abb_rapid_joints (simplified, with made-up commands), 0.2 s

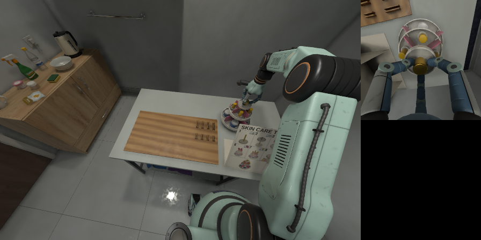R joints 11 44 70 1 61 30, 609 -117 1002, 0 0 -100, 75 -66 0, 32, tips 0 -24 147, 21 12 146, -21 13 146. Torso joints 319. Base. Camera 39 220 1559, 55 8 -83, 14 -99 0
MoveAbsJ [10.8,44.5,70.1,0.8,61.4,30.1], v10, fine, tool0;
g_MoveTo 32.3;
Set_thumb [0.0,-23.7,146.9];
Set_index [20.6,12.4,146.4];
Set_middle [-21.2,12.7,146.0];
Set_torso [319.1];
Set_base [0.0,0.0,0.0];

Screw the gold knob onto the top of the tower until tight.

MoveAbsJ [10.8,44.7,69.7,0.8,61.6,31.6], v10, fine, tool0;
g_MoveTo 27.0;
Set_thumb [0.0,-23.7,145.9];
Set_index [17.7,9.9,146.4];
Set_middle [-19.0,11.2,147.1];
